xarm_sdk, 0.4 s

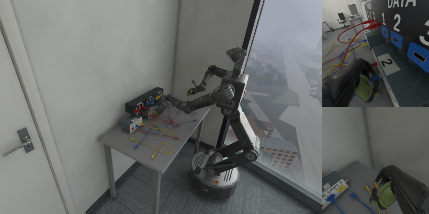R 481 -192 897, 60 22 -77, 34 -94 0, 11, tips 17 29 106, 18 65 108, 7 44 74, -10 40 66, -22 39 60. L 642 207 773, 41 0 -91, -1 -100 0, 5, tips 18 -32 107, 18 -60 108, 7 -45 64, -10 -42 57, -21 -41 52. Base. Camera -102 1433 1609, 43 -78 -46, -86 -51 5
right.set_servo_cartesian([480.5, -192.3, 896.5, -179.9, -39.9, 20.0])
right.set_gripper_position(96)
right.move_thumb(17.1, 28.6, 106.3)
right.move_index(17.8, 65.1, 107.7)
right.move_middle(6.5, 43.9, 74.5)
right.move_ring(-9.8, 40.5, 65.9)
right.move_little(-21.6, 39.2, 59.7)
left.set_servo_cartesian([641.5, 206.8, 773.1, -179.9, -24.3, -0.4])
left.set_gripper_position(47)
left.move_thumb(18.0, -32.1, 106.5)
left.move_index(18.2, -60.0, 107.9)
left.move_middle(6.5, -44.8, 63.9)
left.move_ring(-9.7, -42.4, 57.0)
left.move_little(-21.4, -40.9, 51.6)
base.move(0.0, 0.0, 0.0)

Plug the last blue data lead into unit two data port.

right.set_servo_cartesian([480.4, -192.0, 896.6, -179.9, -39.9, 20.1])
right.set_gripper_position(92)
right.move_thumb(17.1, 28.8, 106.4)
right.move_index(17.5, 65.2, 107.9)
right.move_middle(6.5, 43.9, 74.6)
right.move_ring(-9.8, 40.5, 65.5)
right.move_little(-21.2, 39.3, 59.2)
left.set_servo_cartesian([645.5, 207.0, 774.1, -180.0, -24.5, -0.4])
left.set_gripper_position(0)
left.move_thumb(18.2, -36.3, 104.4)
left.move_index(19.2, -55.0, 105.2)
left.move_middle(6.5, -45.2, 63.6)
left.move_ring(-9.9, -43.2, 57.0)
left.move_little(-21.4, -41.9, 51.6)
base.move(0.1, 0.2, 0.0)
